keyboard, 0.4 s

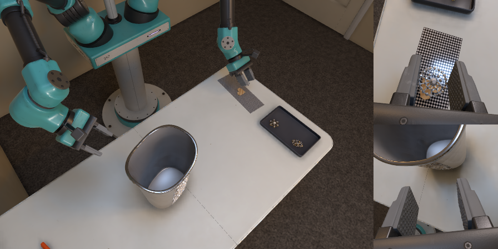R -229 650 358, 67 74 -11, -40 23 -89, 50. L 273 872 791, 51 65 -56, -74 0 -67, 36. Camera 963, 1 84 54, 100 -1 0

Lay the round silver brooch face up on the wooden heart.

L> a13 f2 w13 x36
